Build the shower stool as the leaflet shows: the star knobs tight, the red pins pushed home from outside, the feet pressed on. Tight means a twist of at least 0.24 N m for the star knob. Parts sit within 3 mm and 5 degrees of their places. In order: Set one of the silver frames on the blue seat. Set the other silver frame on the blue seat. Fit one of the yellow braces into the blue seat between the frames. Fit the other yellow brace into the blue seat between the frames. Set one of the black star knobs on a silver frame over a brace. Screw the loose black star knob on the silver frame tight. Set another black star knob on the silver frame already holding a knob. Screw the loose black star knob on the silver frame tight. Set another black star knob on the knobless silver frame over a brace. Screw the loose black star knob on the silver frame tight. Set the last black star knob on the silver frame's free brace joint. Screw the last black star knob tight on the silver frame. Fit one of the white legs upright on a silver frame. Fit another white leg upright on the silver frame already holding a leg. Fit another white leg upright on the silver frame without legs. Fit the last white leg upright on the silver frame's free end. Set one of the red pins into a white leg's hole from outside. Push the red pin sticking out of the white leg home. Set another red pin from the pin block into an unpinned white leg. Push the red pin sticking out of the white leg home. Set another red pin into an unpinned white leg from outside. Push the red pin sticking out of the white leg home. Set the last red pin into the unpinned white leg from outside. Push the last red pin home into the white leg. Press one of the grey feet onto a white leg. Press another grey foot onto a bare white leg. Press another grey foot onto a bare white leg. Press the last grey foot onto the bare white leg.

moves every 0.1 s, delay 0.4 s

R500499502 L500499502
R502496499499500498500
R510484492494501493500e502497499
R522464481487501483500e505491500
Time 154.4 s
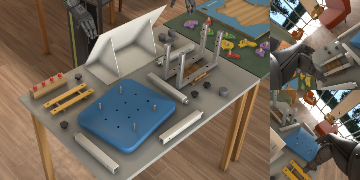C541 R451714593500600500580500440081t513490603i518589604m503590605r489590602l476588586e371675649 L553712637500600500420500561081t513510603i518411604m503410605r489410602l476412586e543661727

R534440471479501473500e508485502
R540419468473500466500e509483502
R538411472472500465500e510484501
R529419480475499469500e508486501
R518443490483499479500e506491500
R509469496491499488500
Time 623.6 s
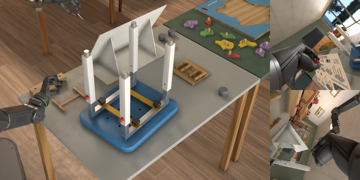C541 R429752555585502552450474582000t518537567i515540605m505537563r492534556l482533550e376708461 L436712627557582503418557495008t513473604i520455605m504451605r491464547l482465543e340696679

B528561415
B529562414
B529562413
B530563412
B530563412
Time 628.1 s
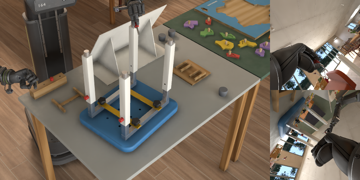C541 R400752547559502419578474557000t518537567i515540605m505537563r492534556l482533550e302708589 L504692575519548414506587549007t512472604i520455605m504451605r491464547l482465543e525697694

L522534506511500521500t500489497i500503499
L518535503512500522500t500491497i500502499m501508496
L516536501513500522500t500489497i499503499m501509496
L515536501513500521500t500487496
L515536501513500521500
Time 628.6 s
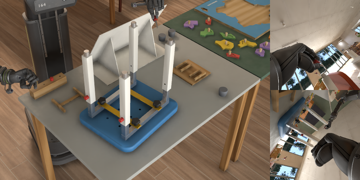C541 R401752547559502419578474557000t518537567i515540605m505537563r492534556l482533550e302708589 L520694587514544411498590544007t512472604i520455605m504451605r491464547l482465543e522694711

L515536501513500521500m499510495
L515536501513499521500
L515536500512499521500
L515537500512500521500
L514537500512500521500
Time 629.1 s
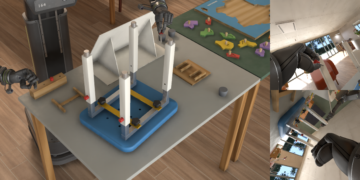C541 R401752547559502419578474557000t518537567i515541605m505537563r492534556l482533550e302708589 L528711588495562421469574560008t512473604i519455605m506451605r491464547l482465543e523694711

L515535500512499521500
L515534501511499522500
L516533501510498522500
L516531501509497523500
L515529500508497523500
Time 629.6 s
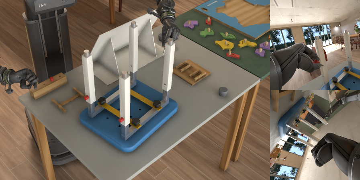C541 R401752547559502419578474557000t518537567i515540605m505537563r492534556l482533550e302708589 L534727588473570433449549571008t512473604i519455605m506451605r491464547l482465543e524691705

L514526499506496523500t501487496e502503475
Re501501500 L514524499504496523500e501512478
L513522499502494524500e500518481
L512520499501494524500e499518482
L511518499500493523500e499516481
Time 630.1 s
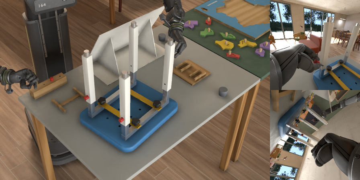C541 R401752547559502419578474557000t518537567i515540605m505537563r492534556l482533550e302708589 L540741588452565441436519574008t512473604i519455605m506451605r491464547l482465543e526685694

L511516499500493523500e498516482
L511514499499492523500e497515484
L510513498498492523500
L509513498498491523500
L509513498498491523500
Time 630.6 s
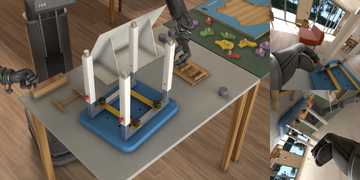C541 R401752547559502419578474557000t518537567i515540605m505537563r492534556l482533550e302708589 L545750587436547439429493570008t513473604i519455605m506451605r491464547l482465543e526690686

L508513497498492523500
L507512496498492522500
L503511492498493520500
L498510488499493518500
L493506486499495512500
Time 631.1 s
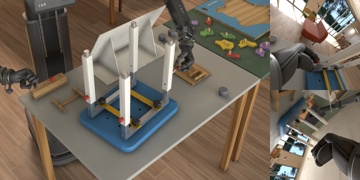C541 R401752547559502419578474557000t518537567i515540605m505537563r492534556l482533550e302708589 L549755586432525431427472562008t513473604i519455605m506451605r491464547l482465543e525697679

L489502486t502487496
L491500490
L494499495500500500500
L498499499
hold
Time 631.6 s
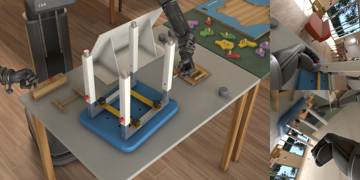C541 R401752547559502419578474557000t518537567i515541605m505537563r492534556l482533550e302708589 L551759582436501423433451556008t513473604i519455605m506451605r491464547l482465543e522704673

hold
L496500498499499500500
L492500495498499501500
L491500494
L492499494
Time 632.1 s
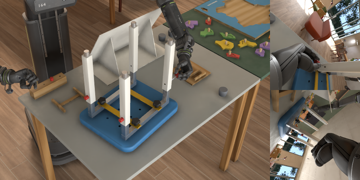C541 R401752547559502419578474557000t518537567i515540605m505537563r492534556l482533550e302708589 L549760579436500423433450555008t514473604i520455605m506451605r491464547l482465543e522705671

L493499495
L494499496
hold
L496499497
Lt499487496i500503499
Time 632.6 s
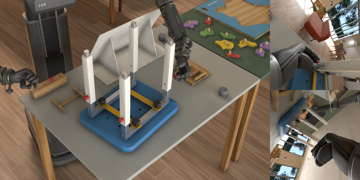C541 R401752547559502419578474557000t518537567i515540605m505537563r492534556l482533550e302708589 L547760577437498422433450555008t514473604i520455605m506451605r491464547l482465543e522705671

hold
hold
L495499496
L493499494
L491499491
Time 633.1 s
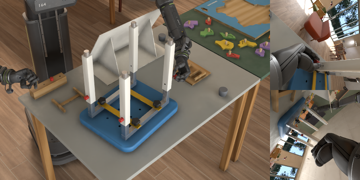C541 R401752547559502419578474557000t518537567i515540605m505537563r492534556l482533550e302708589 L546760576437498422433450555007t514473604i520455605m506452604r491464547l482465543e522705671

L490499491
L490499491
L491499492
hold
L494499495
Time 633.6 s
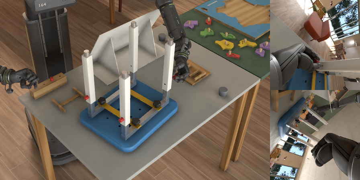C541 R401752547559502419578474557000t518537567i515541605m505537563r492534556l482533550e302708589 L545760575437498422433450555007t514473604i520455605m506452604r491464547l482465543e522706671

Lt498486495i499501499
hold
hold
hold
L499499500
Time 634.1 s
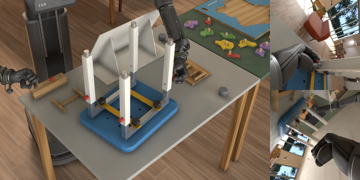C541 R401752547559502419578474557000t518537567i515541605m505537563r492534556l482533550e302708589 L544760573437498422433450555007t514473604i520455605m506452604r491464547l482465543e521706670

Lt497487496i500503500m499508497
hold
hold
L499499500
hold
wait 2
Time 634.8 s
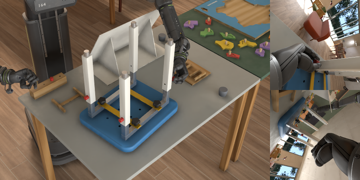C541 R401752547559502419578474557000t518537567i515541605m505537563r492534556l482533550e302708589 L544760573437498422433450555007t514473604i520455605m506452605r491464547l482465543e521706669

L499499501
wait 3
Lt498489497i499501499m499507497
Lt499496499i500501500m500503499
Lt500501500i500499500m500499500
Lt500501500i500499500
Lt500502500i500498500m500498500
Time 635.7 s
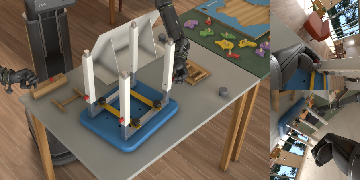C541 R401752547559502419578474557000t518537567i515540605m505537563r492534556l482533550e302708589 L544760573437498422433450555007t514473604i520455605m506451605r491464547l482465543e521706670

Lt500502500i500497500m500498500
Lt500505500i500494500m500494500r500500501l500500501
Lt500508500i500487500m500491500r500500503l500501503
Lt499506500i500488500m500492500r500501503
Lt499502500r500502505l501502504
Lr500501504l500501502
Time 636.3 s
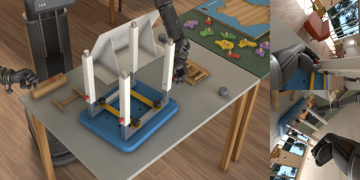C541 R401752547559502419578474557000t518537567i515540605m505537563r492534556l482533550e302708589 L544760573437498422433450555013t514476604i520453605m506449605r491464547l482465543e521706670

Lr500500503
Lr500500502l500500501
Lr500500502
Ll501500501
L501499504l500500501
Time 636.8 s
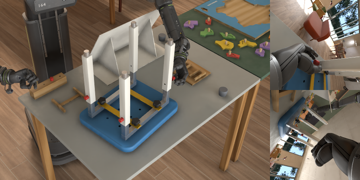C541 R401752547559502419578474557000t518537567i515540605m505537563r492534556l482533550e302708589 L544760573437498422433450555030t513482604i520439605m506439605r492466553l481467547e521706670

L503499507l500500501
L506499511l500500501
L508499514
L509499515
L509499514l501500501
L506499510
hold
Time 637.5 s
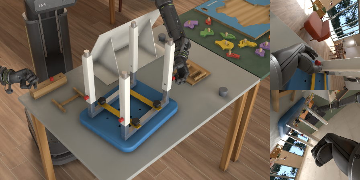C541 R401752547559502419578474557000t518537567i515540605m505537563r492534556l482533550e302708589 L545760575437498422433450555030t513482604i520439605m506439605r492466555l482467549e522706671

hold
hold
hold
hold
hold
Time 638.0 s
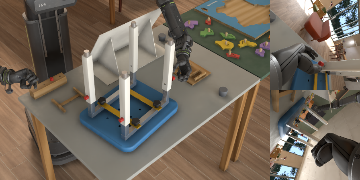C541 R401752547559502419578474557000t518537567i515540605m505537563r492534556l482533550e302708589 L548760579437498422433450555030t513482604i520439605m506439605r492466555l482467550e522705673

L499499500
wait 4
Lt510495500i500492500m500497501r500501501
Lt532480495i501473498m500485502r500501513l500501503
Lt543463482i502453486m499458498r498484537l498496522
Lt533451468i501455481m498444487r494442541l490471537
Lt504448462i501471482m498456483r494416514l482439523
Lt489463472i500486488l484438501
Lt490484487i500496495m499492493l494466491
Lt495499500i497505505m500502502r500493495l500489492
